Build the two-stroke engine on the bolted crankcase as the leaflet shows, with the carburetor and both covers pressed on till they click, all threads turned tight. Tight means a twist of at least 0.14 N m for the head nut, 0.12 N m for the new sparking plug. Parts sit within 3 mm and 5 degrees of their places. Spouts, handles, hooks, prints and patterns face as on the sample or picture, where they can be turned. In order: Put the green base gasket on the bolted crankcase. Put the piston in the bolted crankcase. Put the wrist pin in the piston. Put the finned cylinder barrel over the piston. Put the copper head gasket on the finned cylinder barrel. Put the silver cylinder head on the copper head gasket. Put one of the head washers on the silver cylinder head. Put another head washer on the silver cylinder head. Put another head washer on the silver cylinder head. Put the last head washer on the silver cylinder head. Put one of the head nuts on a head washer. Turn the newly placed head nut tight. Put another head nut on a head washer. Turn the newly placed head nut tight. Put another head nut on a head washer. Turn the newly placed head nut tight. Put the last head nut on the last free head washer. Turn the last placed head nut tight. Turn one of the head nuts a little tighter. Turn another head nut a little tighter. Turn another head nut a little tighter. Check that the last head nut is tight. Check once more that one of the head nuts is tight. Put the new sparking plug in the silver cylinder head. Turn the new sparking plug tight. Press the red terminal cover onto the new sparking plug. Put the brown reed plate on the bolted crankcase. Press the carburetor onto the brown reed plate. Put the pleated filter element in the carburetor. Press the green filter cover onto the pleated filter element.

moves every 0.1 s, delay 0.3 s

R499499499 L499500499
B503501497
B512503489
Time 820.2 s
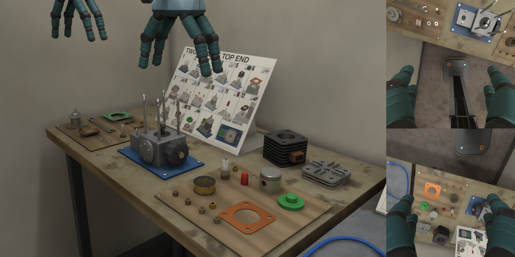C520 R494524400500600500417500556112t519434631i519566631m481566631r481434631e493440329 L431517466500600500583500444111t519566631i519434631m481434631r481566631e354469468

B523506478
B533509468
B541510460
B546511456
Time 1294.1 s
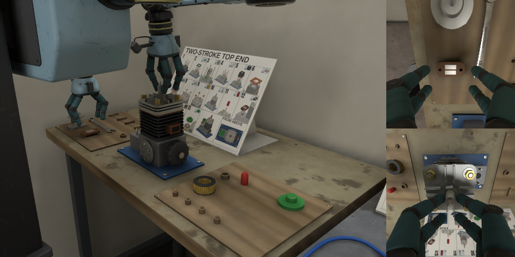C520 R482550474507600506435500576013t519486632i519515631m481514632r481486631e535489420 L415586517500600500576500565064t518540631i519460631m481460631r481540631e354490495

Rt500503499i500498499m500497499
Rt500508497i500491496m500493496r500507496
Rt500513495i500483493m500485492r500514492
Rt500516493i500478489m500480488r500519488
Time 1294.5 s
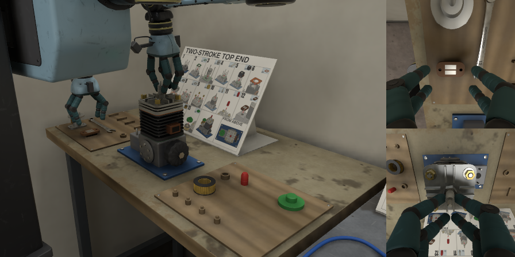C520 R482550474507600506435500576011t519486632i519513632m481508632r481492631e535489420 L415587517500600500576500565064t518540631i519460631m481460631r481540631e354490495

R500499498500504500500r500518490
R501499497500513500500m500482490
R501499495500526500500i500479490
R502499493500541500500
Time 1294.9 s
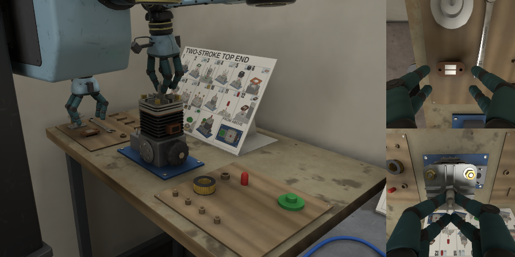C520 R483551474507600506435500576008t519488631i519512631m481505630r481495630e535489420 L415586517500600500576500565064t518540631i519460631m481460631r481540631e354490495

R502499491500553500500
R501499489500563500500
R499499488500569500500
R497499488500573500500
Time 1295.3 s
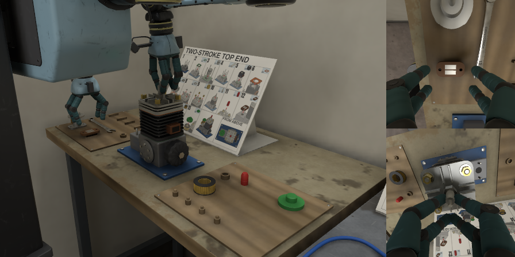C520 R483551473508600504457500590007t519488631i519511631m481505630r481495630e535489420 L415586517500600500576500565064t518540631i519460631m481460631r481540631e353490495

R494499489500574500500
R492499491500574500500
R490499493500574500500
R489499495500574500500
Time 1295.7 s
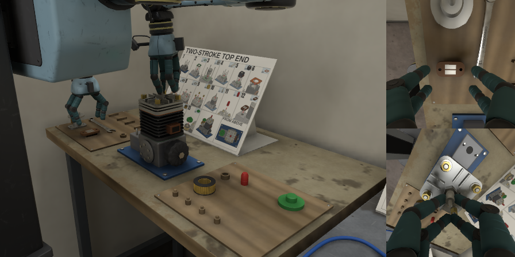C520 R483551469508600497532500595007t519488631i519511631m481505630r481495630e535491419 L415586517500600500576500565064t518540631i519460631m481460631r481540631e353490495

R489499497500575500500
R488499500500575500500
R489499503500574500500
R490499505500574500500
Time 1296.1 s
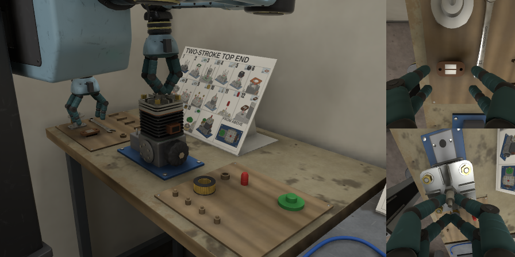C520 R481551466503600492593500536008t518488631i519511631m481505630r481495630e535493419 L415586517500600500576500565064t518540631i519460631m481460631r481540631e354490495

R492499507500574500500
R493499509501574500500e499509499
R495499510501574500500
R498500511501574500500
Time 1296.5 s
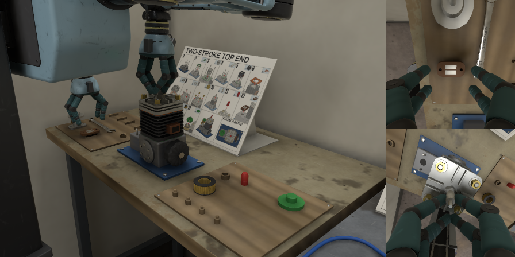C520 R476551467496600492588499452007t518488631i519512631m481505630r481495630e535495419 L415586517500600500576500565064t518540631i519460631m481460631r481540631e354490495

R501499511500574500500
R503499511500574500500
R505499510500574500500
R508499509501574500500
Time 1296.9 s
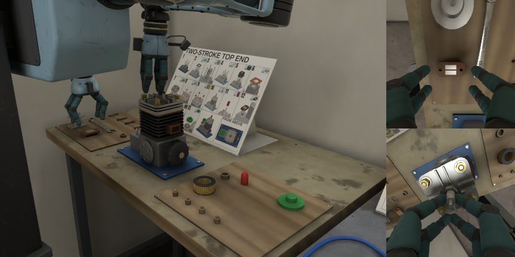C520 R474551470492600498519500402007t518489631i519512631m481505630r481495630e535498419 L415586517500600500576500565064t518540631i519460631m481460631r481540631e354490495

R509499507501574500500
R511499504500574499500
R511500502500571500500
R511500500500567500500t500513494i499478489
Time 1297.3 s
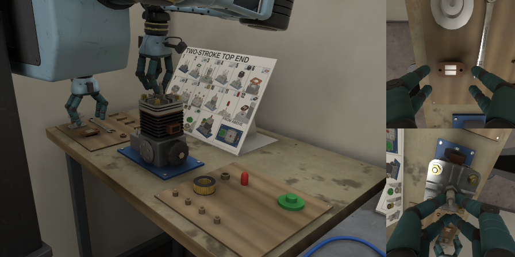C520 R475551474493600505437499422007t519489631i519512631m481505630r481495630e535500419 L415587517500600500576500565064t518540631i519460631m481460631r481540631e354490495

R509499498500558500500
R507499497500547500500
R505499497500533500500
hold
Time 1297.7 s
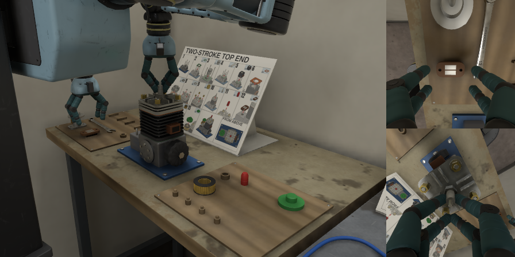C520 R478551476499600509400500496007t519488631i519512631m481505630r481495630e534501418 L415587517500600500576500565064t518540631i519460631m481460631r481540631e354490495

hold
R500499499500502499500i499478489
Ri499478489
Ri499478489
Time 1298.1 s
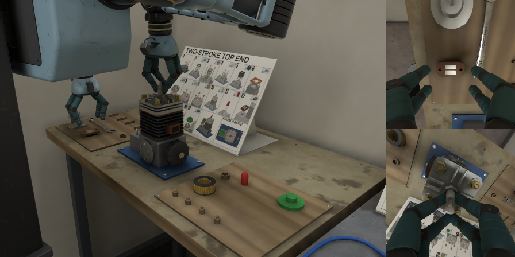C520 R481551475503600508408499540007t518488631i519512631m481505630r481495630e534503418 L415586517500600500576500565064t518540631i519460631m481460631r481540631e354490495

Rt500511495i499482491m500485492r500514492
Rt500504498i500493497m500494497r500505497
Rt500499500i500501500m500501500r500499500
Rt500497500i500503500m500503500r500497500
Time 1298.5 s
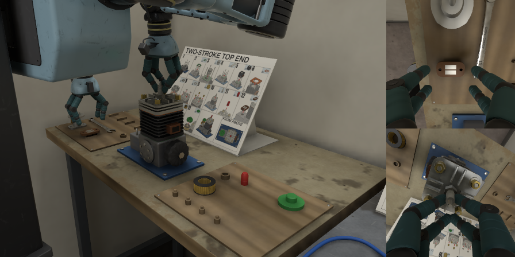C520 R481551476504600508409500541008t518487631i519511631m481505630r481494630e534502418 L415586517500600500576500565064t518540631i519460631m481460631r481540631e354490495

Rt500496500i500505500m500505500r500496500
Rt500494500i500507500m500510500r500491500
R500500498t500497500i500504500r500491501
Rt500499500
R500500498500499501500t500501500m500504501
R499500498500491501500r500498500
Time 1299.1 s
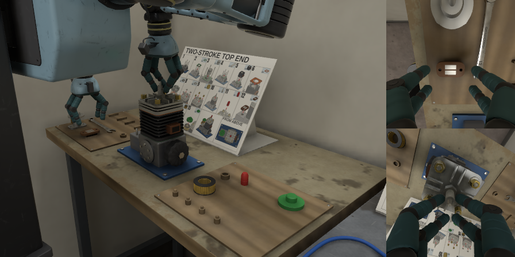C520 R481551476504600508409500541018t518483631i519516631m481511630r481489630e534502418 L415587517500600500576500565064t518540631i519460631m481460631r481540631e354490495

R498499499500481500500
R495499499500466500500
R493499500500453500500
R491499498500442500500
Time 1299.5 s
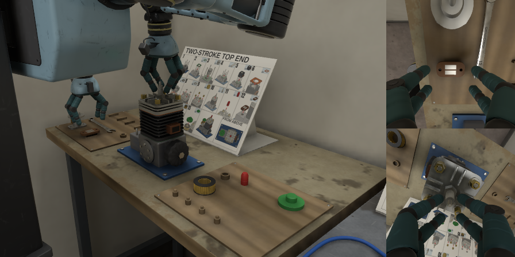C520 R480551476503600508408500539020t518482631i519518631m481517631r481483631e534502418 L415586517500600500576500565064t518540631i519460631m481460631r481540631e354490495

R490499497501434500500
R490499494501429500500
R491500492501427500500
R493500490500426500500
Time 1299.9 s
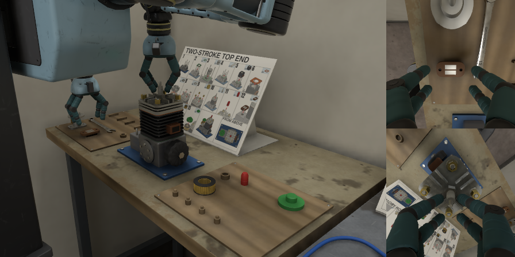C520 R478551476499600508400500490020t518482631i519518631m481518631r481482631e534501419 L415587517500600500576500565064t518540631i519460631m481460631r481540631e354490495

R495499489500426500500
R497499488500426500500
R499499488500427501500
R501499488500427501500
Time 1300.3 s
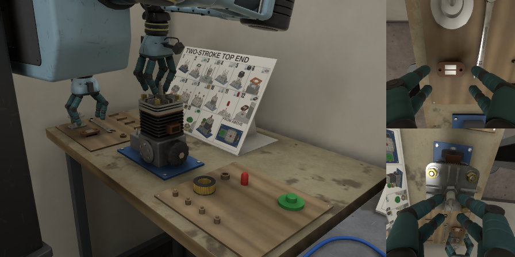C520 R475551474493600505442500419020t518482631i519518631m481518631r481482631e535499419 L415586517500600500576500565064t518540631i519460631m481460631r481540631e354490495

R504499488500427500500
R506499489500426500500
R508500490500426500500
R509500492500426500500
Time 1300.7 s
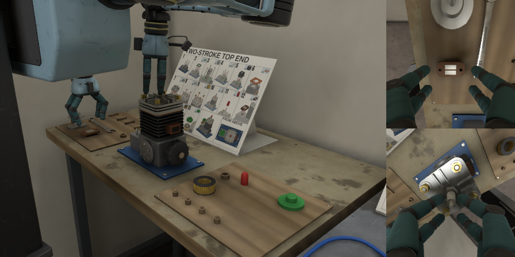C520 R474551470492600498524500403020t518482631i519518631m481518631r481482631e535497419 L415587517500600500576500565064t518540631i519460631m481460631r481540631e354490495

R510499495500426500500
R511499497500426500500
R511499499500427501500
R510500502500427500500
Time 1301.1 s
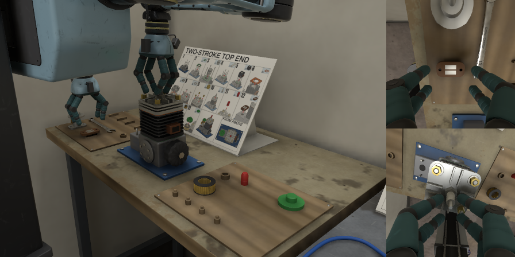C520 R477551467497600492590500457020t518482631i519518631m481518631r481482631e535495419 L415587517500600500576500565064t518540631i519460631m481460631r481540631e354490495

R510499504500427500500
R508499506500426500500
R507499507500426500500
R504499508501426500500
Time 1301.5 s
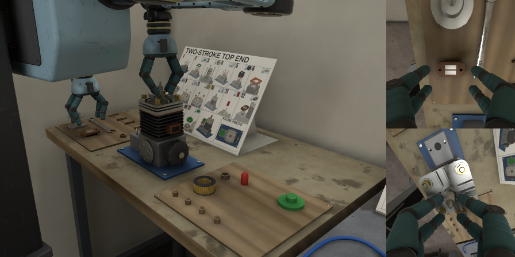C520 R481551467504600492591500541020t518482631i519518631m481518631r481482631e535493420 L415587517500600500576500565064t518540631i519460631m481460631r481540631e354490495

R502499509501427500500
R500500508500431500500
R499500508500437500500
R498500506500448500500
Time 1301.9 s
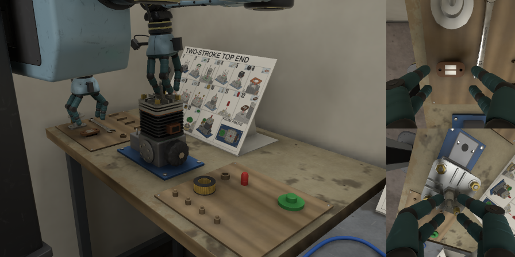C520 R483550470509600498527500596020t518482631i519518631m481518631r481482631e535491420 L415587517500600500576500565064t518540631i519460631m481460631r481540631e354490495

R498499504500460500500
R498499501500475500500
hold
hold
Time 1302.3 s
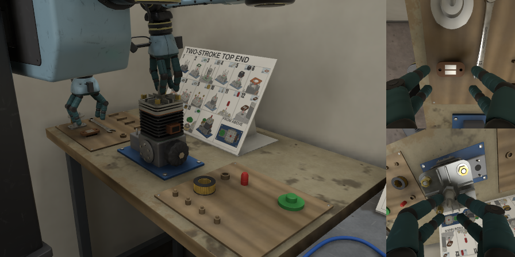C520 R483551473508600504453500588020t518482631i519518631m481518631r481482631e535489420 L415586517500600500576500565064t518540631i519460631m481460631r481540631e354490495

hold
hold
Rt500505500i500495500m500494500r500504500
hold
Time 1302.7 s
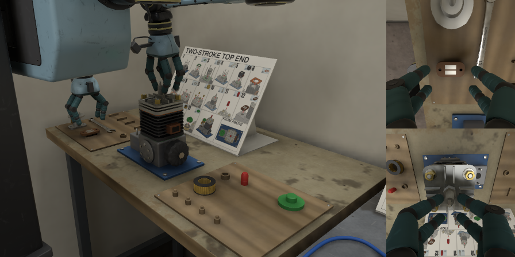C520 R482550474507600505435500576020t518482631i519518631m481518631r481482631e535489420 L415586517500600500576500565064t518540631i519460631m481460631r481540631e354490495

Rt500505500i500495500m500494500r500504500
Rt500500499i500495500m500494500r500504500
Rt500499500i500495500m500494500r500504500
Ri500499500m500494500r500504501
Rm500494499r500504500
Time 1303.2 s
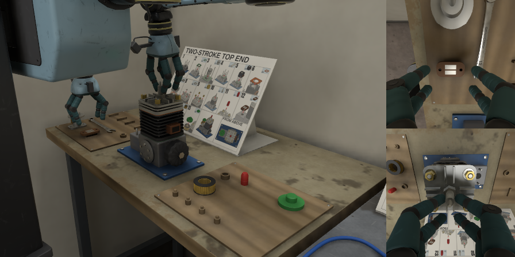C520 R482550474507600505435500576012t518486631i519514631m481513631r481486631e535489420 L415586517500600500576500565064t518540631i519460631m481460631r481540631e354490495

Rr500505500
Rm500498500r500506500
Rt500503499i500495499m500497499r500504499
Rt500509497i500487495m500489495r500511495
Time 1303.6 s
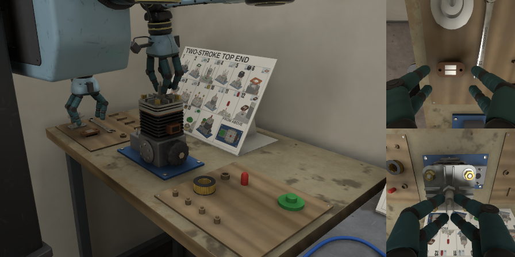C520 R482550474507600505435500576012t518484632i519512632m481506631r481490631e535489420 L415587517500600500576500565064t518540631i519460631m481460631r481540631e354490495

Rt500511496i500483493m500484492r500514492
Rt500510496m500485492
R501499497500508500500t500511495i500483492m500484491r500514492
R502499496500519500500t500511496
R503499494500534500500i500482492r500515492
R503499492500547500500i500482491m500484491r500516492
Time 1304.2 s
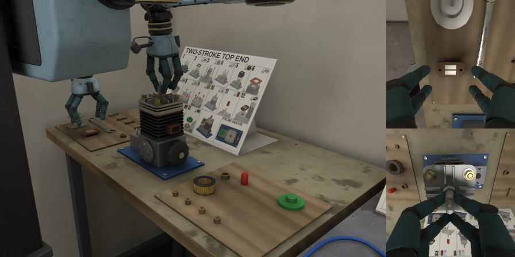C520 R482551474507600505435500576008t518486631i519511631m481504631r481493631e535489420 L415587517500600500576500565064t518540631i519460631m481460631r481540631e354490495

R502500490500559500500t500511495m500483491
R501500489500566500500t500513495i500480490m500481490r500518491
R498499488500571500500t500514494i500478489m500480488r500520489
R496499488500573500500
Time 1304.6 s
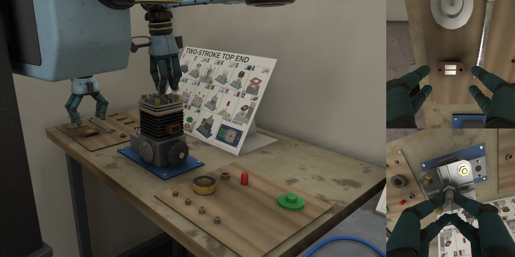C520 R483551473508600503464500593008t518487631i519511631m481504631r481493631e535489420 L415586517500600500576500565064t518540631i519460631m481460631r481540631e354490495

R494499490500574500500t501514494
R492500491500574500500
R491500493500574500500
R489499495500573500500
